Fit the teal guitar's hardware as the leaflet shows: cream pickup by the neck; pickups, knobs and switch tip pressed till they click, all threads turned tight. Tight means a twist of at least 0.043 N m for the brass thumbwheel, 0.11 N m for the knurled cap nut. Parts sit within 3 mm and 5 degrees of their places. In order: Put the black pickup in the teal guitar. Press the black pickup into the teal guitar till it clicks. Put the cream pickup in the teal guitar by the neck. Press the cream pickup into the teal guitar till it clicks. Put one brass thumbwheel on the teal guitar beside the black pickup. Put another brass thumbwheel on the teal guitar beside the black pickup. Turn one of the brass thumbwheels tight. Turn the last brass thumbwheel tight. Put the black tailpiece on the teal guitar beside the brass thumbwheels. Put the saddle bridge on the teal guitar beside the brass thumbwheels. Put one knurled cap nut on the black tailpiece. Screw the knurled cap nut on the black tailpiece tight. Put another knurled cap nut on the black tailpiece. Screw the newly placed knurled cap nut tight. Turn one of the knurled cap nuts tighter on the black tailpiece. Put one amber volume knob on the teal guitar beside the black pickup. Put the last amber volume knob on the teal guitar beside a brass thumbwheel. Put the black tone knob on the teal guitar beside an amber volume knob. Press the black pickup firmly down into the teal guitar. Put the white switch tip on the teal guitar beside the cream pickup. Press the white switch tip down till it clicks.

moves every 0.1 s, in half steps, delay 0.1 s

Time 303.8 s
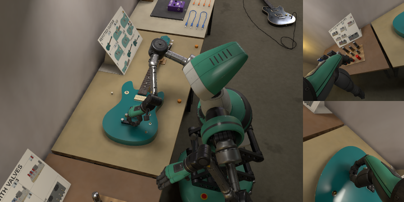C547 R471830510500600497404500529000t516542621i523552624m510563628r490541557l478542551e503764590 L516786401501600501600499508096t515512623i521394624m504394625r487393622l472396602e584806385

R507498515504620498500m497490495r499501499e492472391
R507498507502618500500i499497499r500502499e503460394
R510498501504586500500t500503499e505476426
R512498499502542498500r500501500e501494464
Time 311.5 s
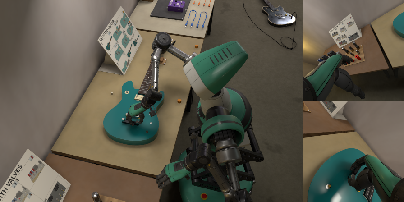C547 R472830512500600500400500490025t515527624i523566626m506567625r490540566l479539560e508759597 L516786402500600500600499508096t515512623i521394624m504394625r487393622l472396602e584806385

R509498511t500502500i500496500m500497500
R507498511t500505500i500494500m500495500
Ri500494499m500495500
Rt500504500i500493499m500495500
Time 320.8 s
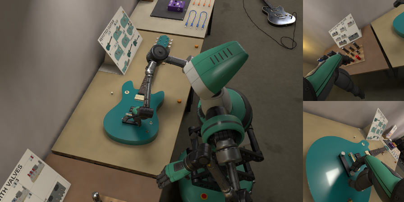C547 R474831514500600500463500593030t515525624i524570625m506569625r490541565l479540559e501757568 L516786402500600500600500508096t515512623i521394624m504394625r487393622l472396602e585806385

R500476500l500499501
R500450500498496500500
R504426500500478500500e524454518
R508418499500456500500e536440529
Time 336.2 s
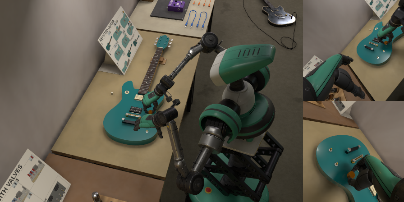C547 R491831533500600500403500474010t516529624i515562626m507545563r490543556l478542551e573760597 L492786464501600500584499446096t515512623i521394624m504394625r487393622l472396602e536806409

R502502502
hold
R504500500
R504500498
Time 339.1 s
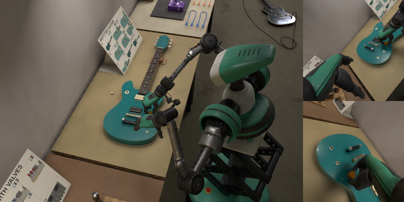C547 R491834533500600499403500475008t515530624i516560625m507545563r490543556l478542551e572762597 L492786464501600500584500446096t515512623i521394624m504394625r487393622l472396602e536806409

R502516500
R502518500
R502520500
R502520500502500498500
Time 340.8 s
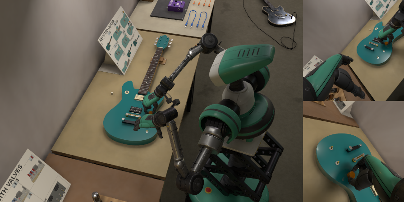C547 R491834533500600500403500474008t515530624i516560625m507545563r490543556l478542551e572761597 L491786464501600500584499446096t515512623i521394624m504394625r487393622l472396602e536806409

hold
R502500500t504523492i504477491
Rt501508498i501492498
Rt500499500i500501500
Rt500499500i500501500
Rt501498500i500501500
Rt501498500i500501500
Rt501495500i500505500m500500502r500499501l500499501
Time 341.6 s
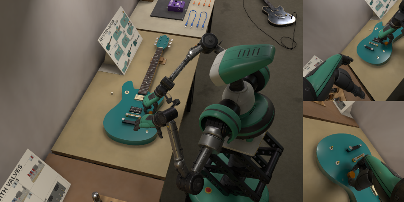C547 R491834533500600500403500475012t515527624i515564626m507545563r490543556l478542551e572761597 L492786464501600500584499446096t515512623i521394624m504394625r487393622l472396602e536806409

Rt500494500i500509499r500497503
Rt500496500i500507499m500499507r500498506l501498505
Ri500503500m500500506l500499504
R500496498m500500506r500500503
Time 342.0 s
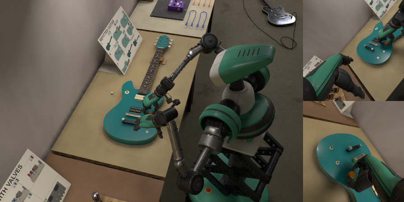C547 R491834533500600500403500475021t515522624i515571625m507544568r490540561l479540554e572761597 L492786464501600500584499446096t515512623i521394624m504394625r487393622l472396602e536806409

R500476498m500499505r500500502l501498503
R502450502r500500502l501499503
R508422519500504500500m500500502r500500502e525464512
R519410540500508500500r500500502
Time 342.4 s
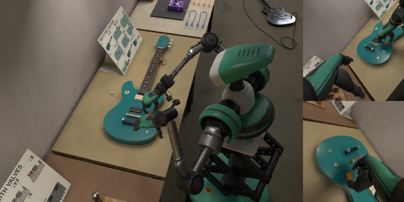C547 R491828533500600500403500475021t515522624i515571625m507543573r490540564l479539558e573760597 L491786464501600500584499446096t515512623i521394624m504394625r487393622l472396602e536806409

R534428571500516500500r500500502l500500501
R549458601500522500500t500499500i500501500l500500501e571470565
R558484620500526500500e580476569
R559494622498526500500e586486570
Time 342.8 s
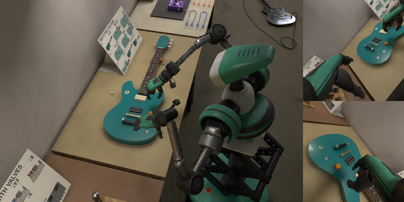C547 R499815549499600500401499486022t515521624i515572625m507544574r490540566l479539559e584752606 L491786464501600500584499446096t515512623i521394624m504394625r487393622l472396602e536806409

R559500622500526498500e585496564
R559502622500526498500e589504560
R559502624500528498500e590510554
R561502624500528498500e592514548
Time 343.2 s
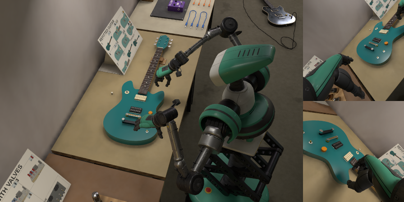C547 R510815572499600500400499504022t515521624i515572625m507544574r490540566l479539559e602751619 L492786464501600500584499446096t515512623i521394624m504394625r487393622l472396602e536806409

R561500624502526498500e593518542
R561500624502526498500e591524536
R559500624500528498500e590530530
R559502622500528498500e586546530
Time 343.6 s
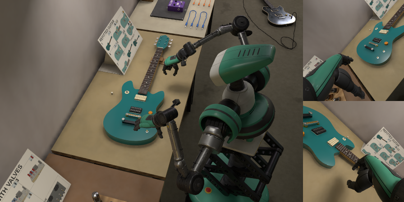C547 R522815597499600500403499523022t515521624i515572625m507544574r490540566l479539559e621754628 L492786464501600500584500446096t515512623i521394624m504394625r487393622l472396602e536806409

R559502622500526498500e582556525
R561502624500526498500
R561502624500526498500
R559500622502528498500
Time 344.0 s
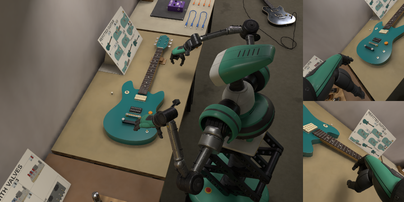C547 R534815621499600499408500540022t515521624i515572625m507544574r490540566l479539559e638764633 L492786464501600500584499446096t515512623i521394624m504394625r487393622l472396602e536806409

R560500620502528498500
R561500622502526498500
R561500622500526498500
R559500622500526500500
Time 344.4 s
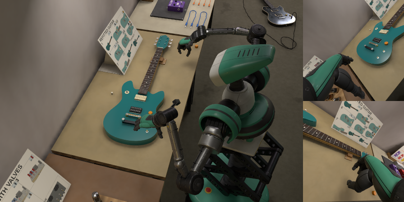C547 R548815649500600500419500558022t515521624i515572625m507544574r490540566l479539559e653775632 L492786464501600500584500446096t515512623i521394624m504394625r487393622l472396602e536806409

R560500620502526500500
R560500620502528498500
R560500620502528498500
R560500620500526500500
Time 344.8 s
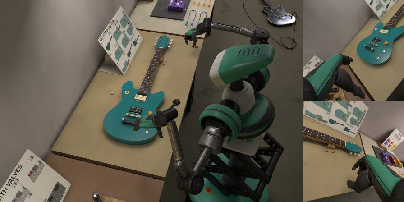C547 R558815670500600500429500571022t515521624i515572625m507544574r490540566l479539559e657779632 L492786464501600500584500446096t515512623i521394624m504394625r487393622l472396602e536806409

R560500620502526500500
R558502618502526500500e494494499
R554524611502524498500e488492503
R548548597502522500500e486498505
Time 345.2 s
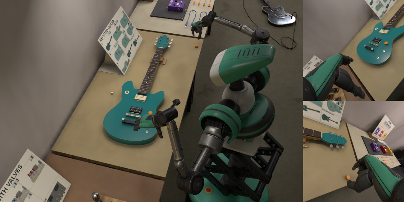C547 R571816696500600499445500583022t515521624i515572625m507544574r490540566l479539559e656779632 L492786464501600500584500446096t515512623i521394624m504394625r487393622l472396602e536806409

R533578563502514498500e492508503
R513586531502508500500e498514500
R501572508502502500500e500514500
R500548500e498512500
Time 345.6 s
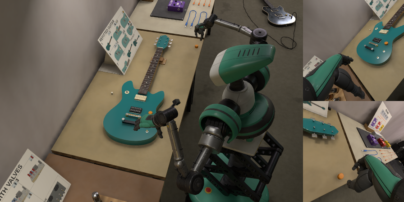C547 R576831705500600499451501587022t515521624i515572625m507544574r490540566l479539559e655780632 L492786464501600500584499446096t515512623i521394624m504394625r487393622l472396602e536806409

R498524498e502508500
R500512498
hold
hold
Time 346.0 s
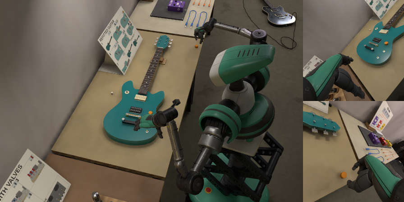C547 R576836705500600500451500587022t515521624i515572625m507544574r490540566l479539559e655782633 L492786464501600500584500446096t515512623i521394624m504394625r487393622l472396602e535806409

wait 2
R494506497
R489514493
R485526491
R487534491
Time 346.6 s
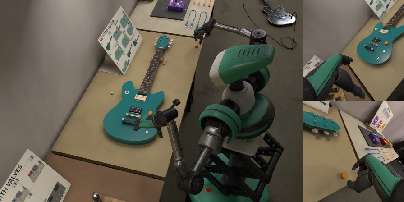C547 R574837704500600500451500587022t515521624i515572625m507544574r490540566l479539559e655782633 L492786464501600500584500446096t515512623i521394624m504394625r487393622l472396602e535806409

R491538493
R496536498
R500526500
R502518500
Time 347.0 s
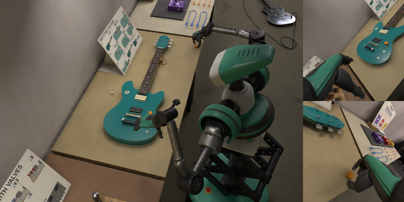C547 R572844703500600500451500587022t515521624i515572625m507544574r490540566l479539559e653783633 L492786464501600500584499446096t515512623i521394624m504394625r487393622l472396602e535806409

R500508500
R500508498
Ri500501500
hold
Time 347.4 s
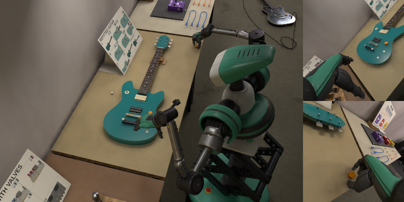C547 R572846703500600500451499587022t515521624i515572625m507544574r490540566l479539559e653783633 L492786464501600500584500446096t515512623i521394624m504394625r487393622l472396602e535806409

Ri500501500
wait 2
R502500500t501499501
R502494498t500502501i500498501
R502492498t500504500i500496500
Rt500506500i500495500
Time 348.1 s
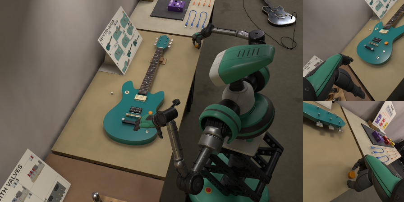C547 R573845703500600500451500587020t515523625i515571626m507544574r490540566l479539559e653783633 L491786464501600500584499446096t515512623i521394624m504394625r487393622l472396602e535806409

Rt500506500i500494500
Rt500505500i500495500
Rt500505500i500494500
Rt500505500i500494500
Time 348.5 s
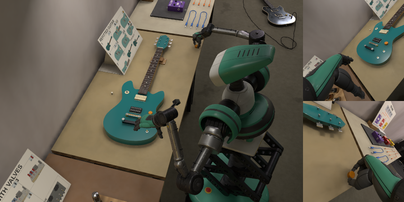C547 R573845703500600500451500587011t515529625i515565626m507544574r490540566l479539559e653783633 L492786464501600500584500446096t515512623i521394624m504394625r487393622l472396602e535806409

R500500500t500501499i500498499
Rt500505498i501494498m500500499r500500499
Rt501509497i502491497m500500497r500500497l501500497
Ri501492498
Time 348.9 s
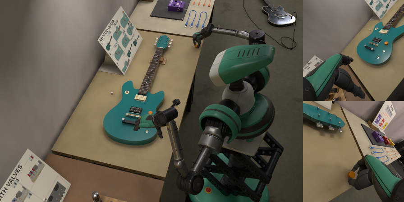C547 R573845703500600500451500587009t515530624i515563625m507544573r490540565l479539558e653783633 L492786464501600500584499446096t515512623i521394624m504394625r487393622l472396602e535806409

Ri501492498m500500497r500500497
Rm500500497r500500497l501501497
Rm500500497r500500497
Rm500500497r500500497l500500498
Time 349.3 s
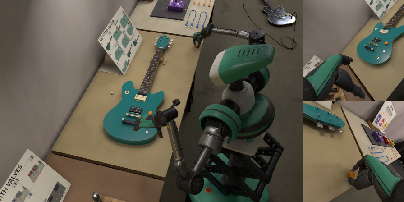C547 R573845703500600500451500587009t515530624i515563625m507544569r490540561l480540554e653783633 L492786464501600500584499446096t515512623i521394624m504394625r487393622l472396602e535806409

Rm500500497r500500497l500500498
R500486500
R500464500m500500497r500501498l500501498
R500432500
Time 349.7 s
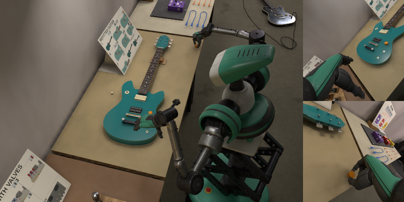C547 R573842703500600500451500587009t515530624i515563625m507544565r491540558l479540552e654783633 L492786464501600500584499446096t515512623i521394624m504394625r487393622l472396602e535806409

R500404498
R493388483500496500500m500501498r499501499l500501499
R481388460500490500500
R468412429500484500500
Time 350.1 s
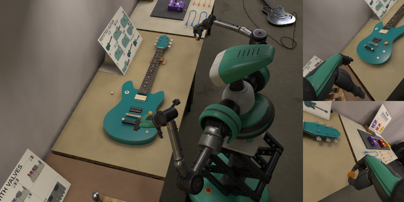C547 R571822700500600501448499586009t515530624i515563625m507545563r490541557l478541551e655781632 L492786464501600500584499446096t515512623i521394624m504394625r487393622l472396602e535806409

R457448402498476500500r500502499l500501500e509492495
R450480383498472498500e509494493
R447494377498470500500e506496497
R445502375498470500500e500498500
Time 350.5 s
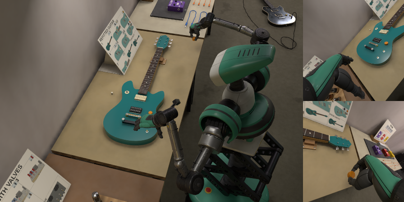C547 R562815678500600501434499575009t515530624i515563625m507545562r490543556l478542551e657780632 L492786464501600500584499446096t515512623i521394624m504394625r487393622l472396602e536806409

R445502377498468500500e494494501
R445502375498468500500
R447502375498468500500
R447502375498470500500
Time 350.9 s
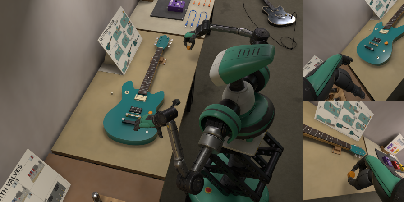C547 R551815653500600501419500559009t515530624i515563625m507545562r490543556l478542551e655778632 L492786464501600500584499446096t515512623i521394624m504394625r487393622l472396602e536806409

R445500377498470500500
R445500377498470500500e455470506
R447500377498470500500e449466506
R447498377500470502500e444466503
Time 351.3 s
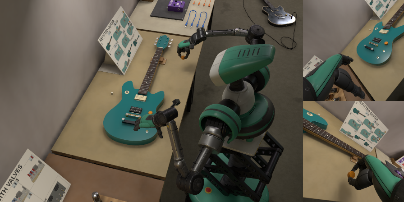C547 R542815632501600500410500544009t515530624i515563625m507545562r490543556l478542551e649775633 L492786464501600500584499446096t515512623i521394624m504394625r487393622l472396602e536806409

R447500375498470502500e436464500
R447502377498470500500e426466497
R447498377498470500500e420462491
R447500377500470502500e417466487
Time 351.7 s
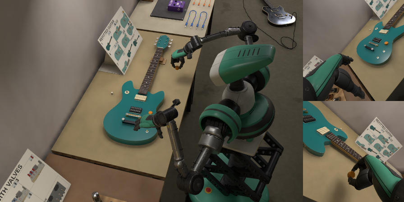C547 R531815607501600500403501524009t515530624i515563625m507545562r490543556l478542551e636767634 L492786464501600500584500446096t515512623i521394624m504394625r487393622l472396602e536806409

R447498377500470502500e411468480
R447498377500470502500e410474476
R447500377498470500500e405476467
R447500375498468502500e405484461
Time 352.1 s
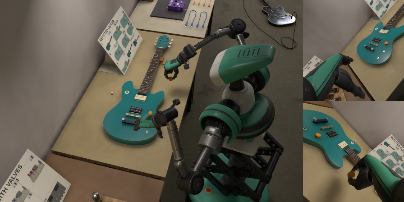C547 R521815582500600501400500504009t515530624i515563625m507545562r490543556l478542551e618760630 L492786464501600500584500446096t515512623i521394624m504394625r487393622l472396602e536806409

R447498377498468502500e406486453
R447500377500470502500
R447498377500470502500
R447500377500470502500e409506436
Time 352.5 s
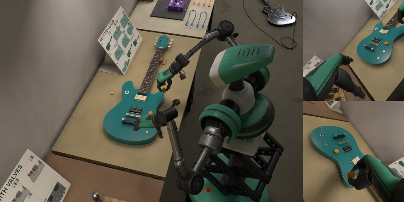C547 R509815554501600501402501479009t515530624i515563625m507545562r490543556l478542551e593758618 L492786464501600500584500446096t515512623i521394624m504394625r487393622l472396602e536806409

R447500377498470502500e414508428
R447500377498470502500e419510420
R447502377500470500500e423520417
R452512389500474502500e433526422
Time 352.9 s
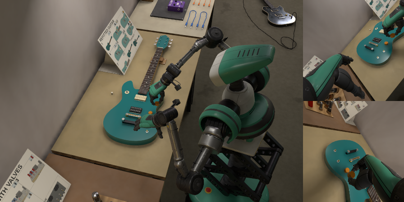C547 R498816530501600500409501459009t515530624i515563625m507545562r490543556l478542551e576760602 L492786464501600500584499446096t515512623i521394624m504394625r487393622l472396602e535806409

R460528410500478502500e446536433
R473542443500486502500e463548463
R486542475e477554488
R494532497e490544505
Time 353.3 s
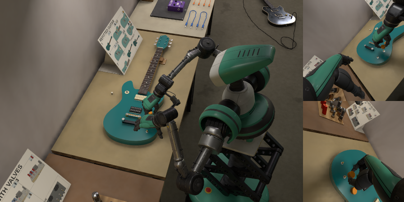C547 R492822516501600501414501450009t515530624i515563625m507545562r490543556l478542551e569766593 L492786464501600500584499446096t515512623i521394624m504394625r487393622l472396602e536806409

R500516502498500502500e497530510
Re499518508
R500500502
hold
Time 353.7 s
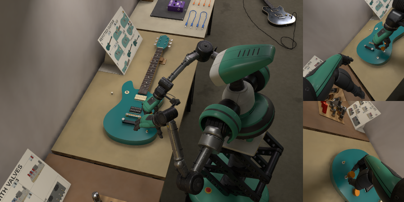C547 R492825516500600500414500450009t515530624i515563625m507545562r490543556l478542551e567773594 L492786464501600500584500446096t515512623i521394624m504394625r487393622l472396602e536806409

hold
hold
R500504500
R500510500
R500516500
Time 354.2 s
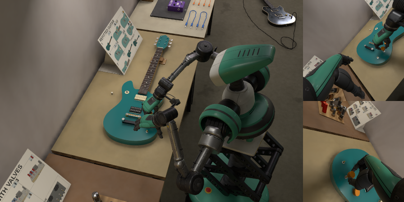C547 R492826516500600500414500450009t515530624i515563625m507545562r490543556l478542551e567773594 L492786464501600500584499446096t515512623i521394624m504394625r487393622l472396602e536806409

R500518502
R500516502
R500512502
hold
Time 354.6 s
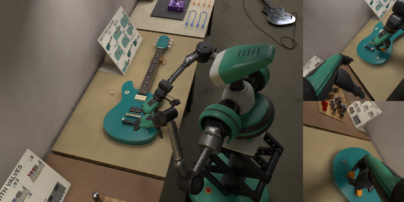C547 R492829517500600500414500450009t515530624i515563625m507545562r490543556l478542551e567774594 L492786464501600500584499446096t515512623i521394624m504394625r487393622l472396602e536806409

R502502500
hold
R500500500
hold
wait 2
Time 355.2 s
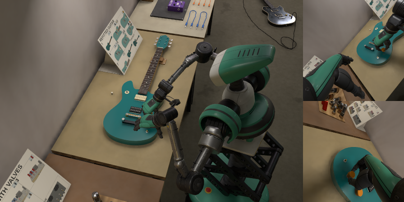C547 R492830517500600500414500450009t515530624i515563625m507545562r490543556l478542551e567775594 L492786464501600500584499446096t515512623i521394624m504394625r487393622l472396602e536806409

R502500500
R502502500
R500504500
R500506500
R502504498
hold
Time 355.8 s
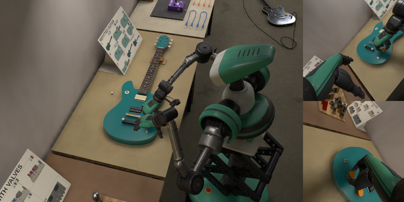C547 R492830517500600500414500450009t515530624i515563625m507545562r490543556l478542551e567775594 L492786464501600500584499446096t515512623i521394624m504394625r487393622l472396602e536806409

hold
R500500498e498512500
R498500498e498520502
R498500500t502508498e498520502
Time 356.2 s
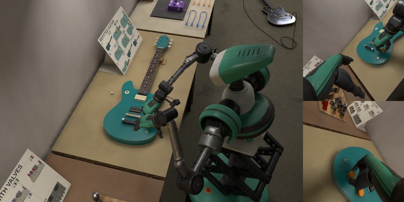C547 R492831516500600500414500450009t515530624i515563625m507545562r490543556l478542551e567776594 L492786464501600500584500446096t515512623i521394624m504394625r487393622l472396602e536806409

R498500502
hold
R500502502
R502502502
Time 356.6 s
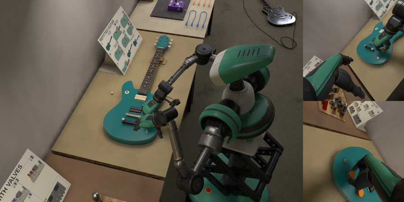C547 R492831517500600500414500450009t516530624i515563625m507545562r490543556l478542551e566779594 L492786464501600500584499446096t515512623i521394624m504394625r487393622l472396602e536806409

R504502502
hold
R502500498
hold
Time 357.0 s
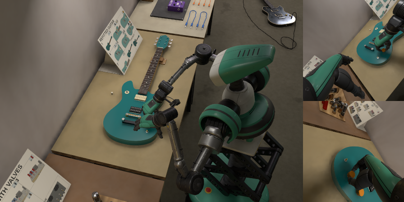C547 R492831517500600500414500450009t516530624i515563625m507545562r490543556l478542551e567779595 L491786464501600500584499446096t515512623i521394624m504394625r487393622l472396602e536806409

R502500498
R500502500
hold
hold
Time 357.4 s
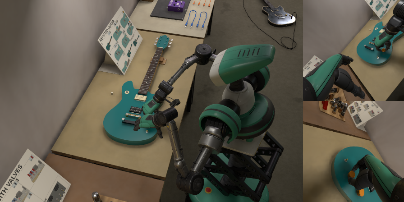C547 R492831517500600500414500450009t516530624i515563625m507545562r490543556l478542551e567779595 L491786464501600500584499446096t515512623i521394624m504394625r487393622l472396602e536806409

hold
hold
hold
R500502500
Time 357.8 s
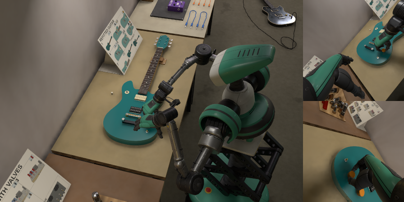C547 R492831517500600500414500450009t516530624i515563625m507545562r490543556l478542551e567779595 L492786464501600500584499446096t515512623i521394624m504394625r487393622l472396602e536806409

R500504500t500507498i501491497
R502508500
R502506500
R502504500
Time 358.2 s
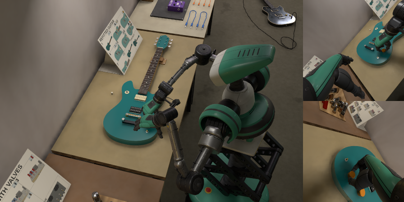C547 R492833517500600500414500450009t515530624i515563625m507545562r490543556l478542551e566780595 L491786464501600500584499446096t515512623i521394624m504394625r487393622l472396602e536806409

hold
hold
hold
Rt502515496i502484495m499499502r500500501l500499501
Rt504525491i505475490
